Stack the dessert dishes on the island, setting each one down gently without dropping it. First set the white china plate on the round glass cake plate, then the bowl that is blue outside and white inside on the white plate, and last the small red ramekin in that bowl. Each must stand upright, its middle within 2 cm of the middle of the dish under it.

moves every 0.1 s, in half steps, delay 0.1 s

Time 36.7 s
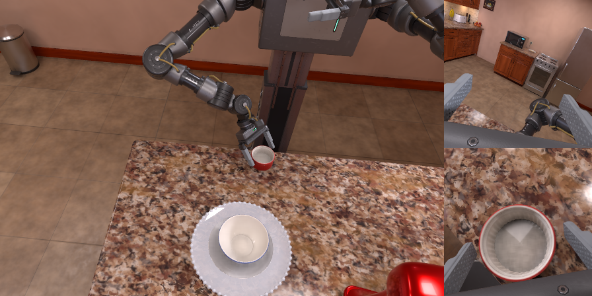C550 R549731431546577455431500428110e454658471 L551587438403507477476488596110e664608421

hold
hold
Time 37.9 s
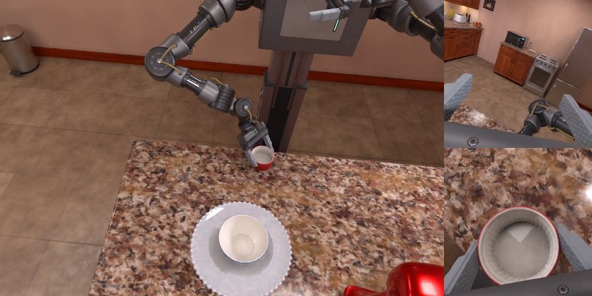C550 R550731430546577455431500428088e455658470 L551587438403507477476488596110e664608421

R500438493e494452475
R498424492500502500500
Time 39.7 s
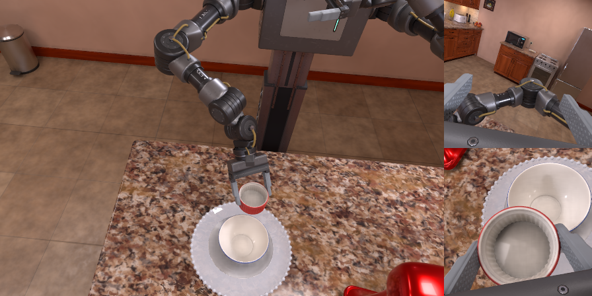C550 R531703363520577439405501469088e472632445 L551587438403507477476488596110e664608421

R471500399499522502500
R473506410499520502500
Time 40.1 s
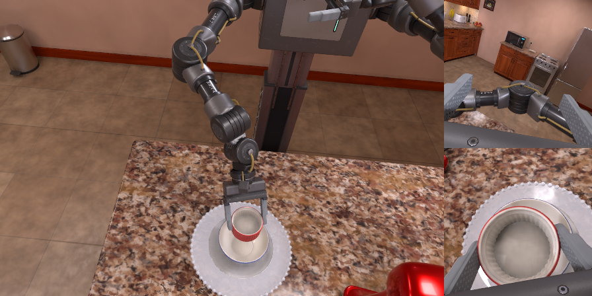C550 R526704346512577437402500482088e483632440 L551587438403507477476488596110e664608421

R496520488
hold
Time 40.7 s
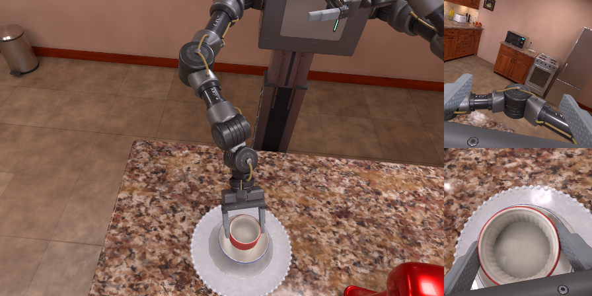C550 R525707343510577437401500484088e488635438 L551587438403507477476488596110e664608421

R501536498
R500552500
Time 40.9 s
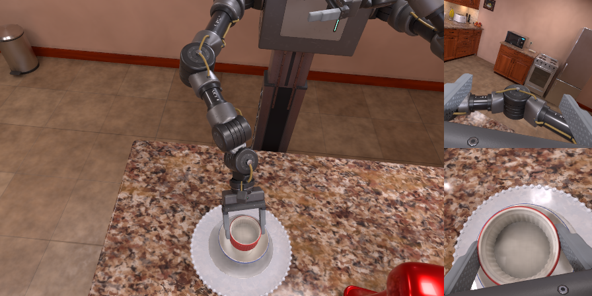C550 R526711342510577437401500484088e489637438 L551587438403507477476488596110e664608421

R500554500
R502546501
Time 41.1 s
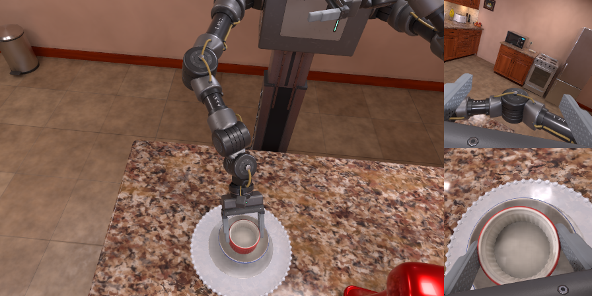C550 R525715342510577437401500484088e490639438 L551587438403507477476488596110e664608421

R502534501
R501520503
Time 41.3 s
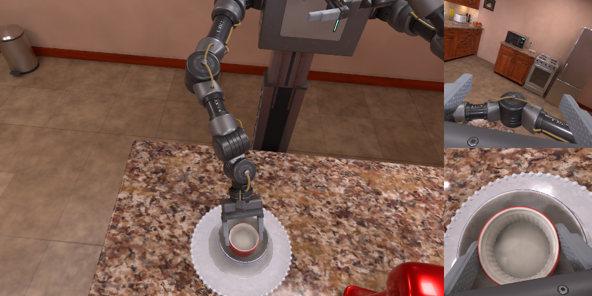C550 R525720342510577437401500484088e492643438 L551587438403507477476488596110e664608421

R501514503
R500506500
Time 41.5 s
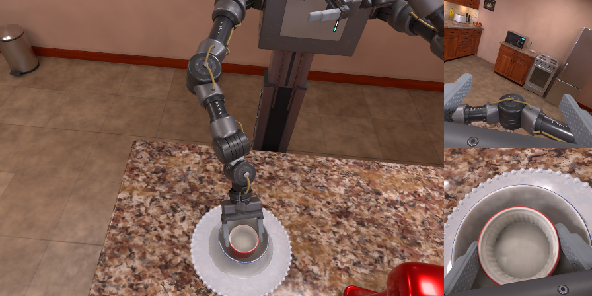C550 R526722342510577436401500484088e493645439 L551587438403507477476488596110e664608421

R500504500
hold
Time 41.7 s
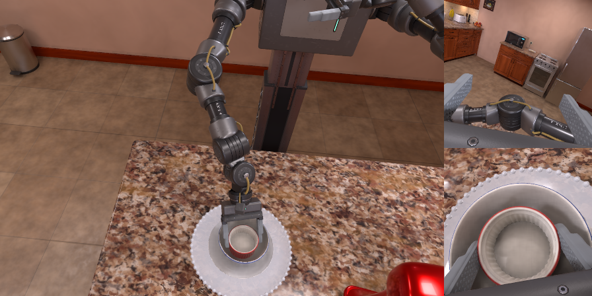C550 R526722342510576436401500484088e493645439 L551587438403507477476488596110e664608421

hold
R500502500
hold
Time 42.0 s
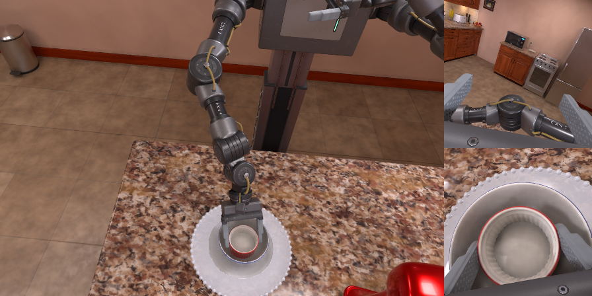C550 R526723343510576436401500484088e493645439 L551587439403507477476488596110e664608421

hold
R500502500500500500510
R500502500500500500504
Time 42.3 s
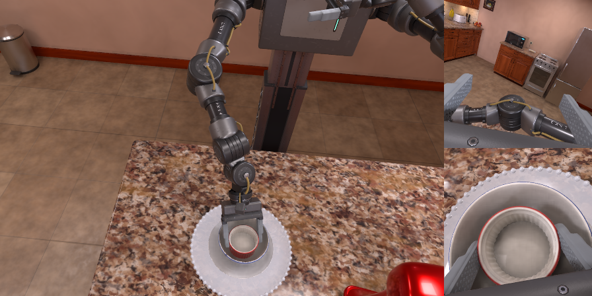C550 R526723343510576436401500484089e493645439 L551587439403507477476488596110e664608421

hold
hold
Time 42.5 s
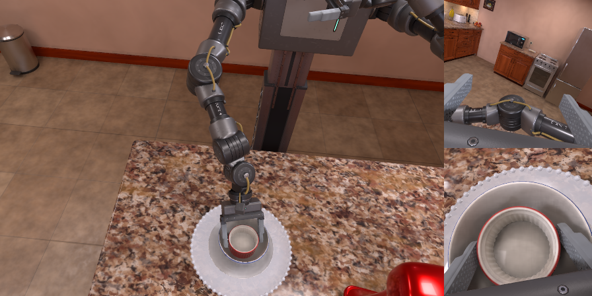C550 R526723342510576436401500484092e493645439 L551587438403507477476488596110e664608421

hold
hold
R501484503
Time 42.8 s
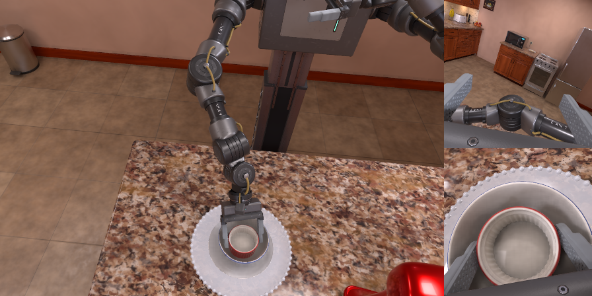C550 R526723342510576436401500484092e493645439 L551587438403507477476488596110e664608421

R500468504
R497456508
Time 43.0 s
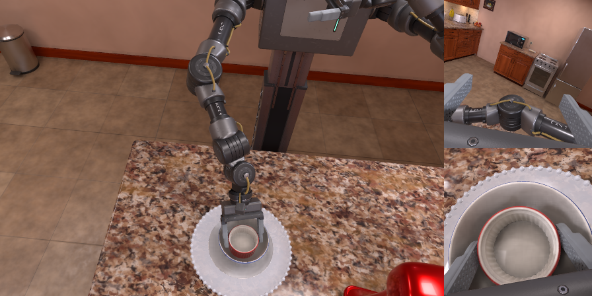C550 R526722343510576436401500484092e492645439 L551587438403507477476488596110e664608421

R497454512
R496446521
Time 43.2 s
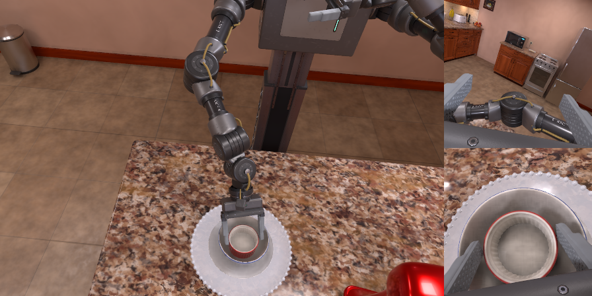C550 R526717344510576436401500484092e488640439 L551587438403507477476488596110e664608421

R494436532500500500508
R492434551
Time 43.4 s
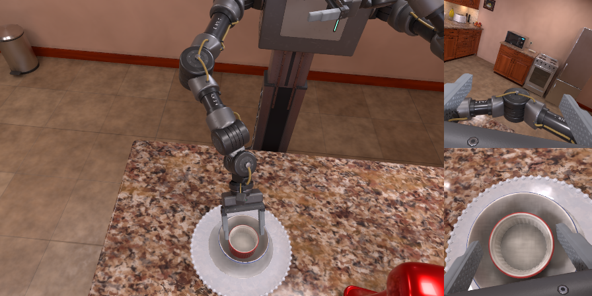C550 R525711346510576436401500484092e483637440 L551587438403507477476488596110e664608421

R489436566502500501515
R489442571e438458527
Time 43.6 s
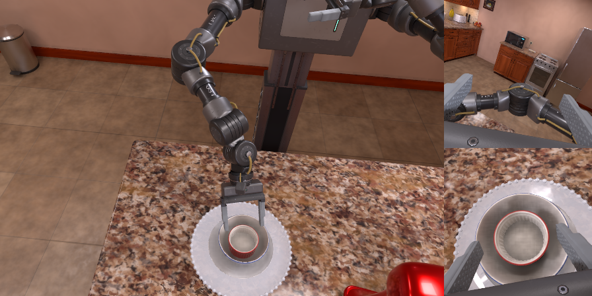C550 R524704352510576436401500484103e476633443 L551587438403507477476488596110e664608421

R489450566e449462525
R492464551
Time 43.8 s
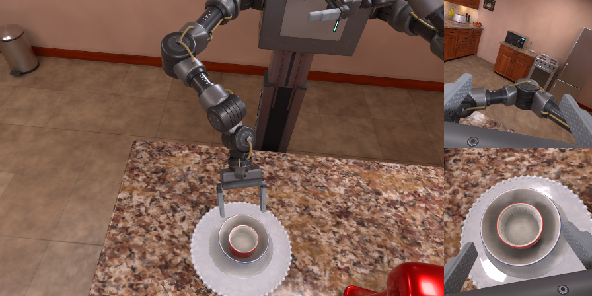C550 R523698359510576436401499484107e471629446 L551587438403507477476488596110e664608421

R494476536
R498488518501500498500
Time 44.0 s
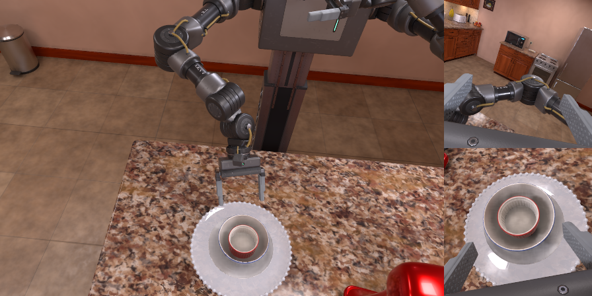C550 R522695364510576436401499484107e468627447 L551587439403507477476488596110e664608421

hold
hold
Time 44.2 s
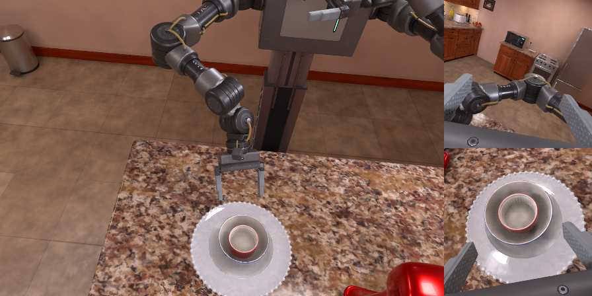C550 R522694365510576436401500484107e467627448 L551587438403507477476488596110e664608421

hold
R499500502
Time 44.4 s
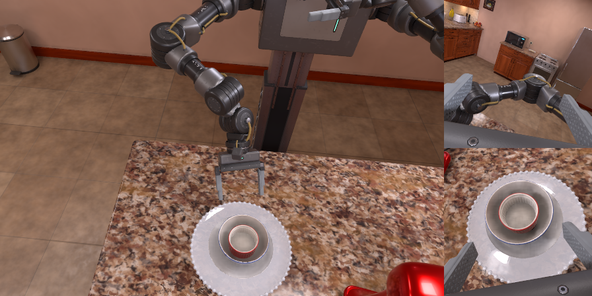C550 R522694365510577436401500484107e467627448 L551587438403507477476488596110e664608421

hold
hold
hold
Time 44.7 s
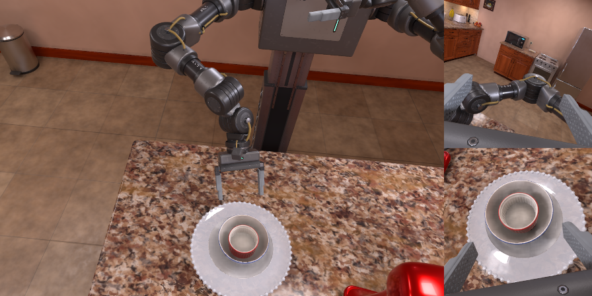C550 R522694365510577436401500484107e467627448 L551587438403507477476488596110e664608421

hold
hold
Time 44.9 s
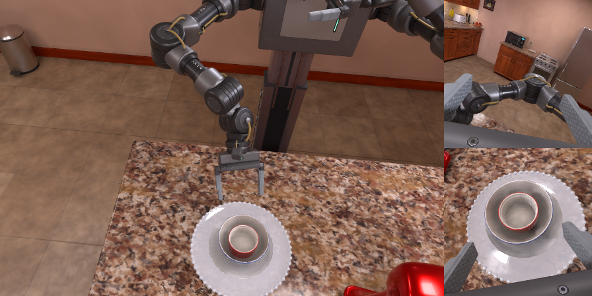C550 R522694365510577436401500484107e467627448 L551587438403507477476488596110e664608421

hold
hold
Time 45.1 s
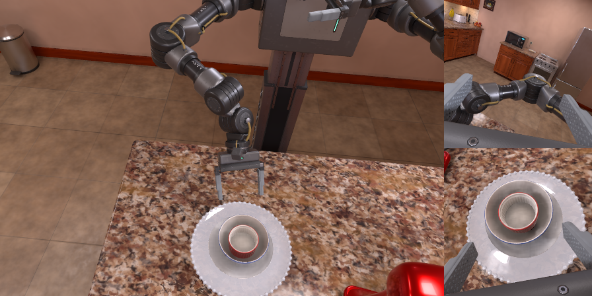C550 R522694365510577437401500484107e467627448 L551587438403507477476488596110e664608421

hold
hold
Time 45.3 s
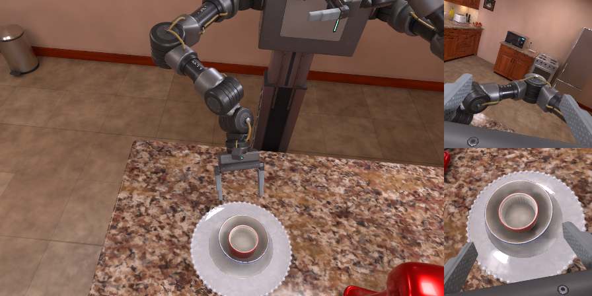C550 R522694365510577436401500484107e467627448 L551587438403507477476488596110e664608421

done
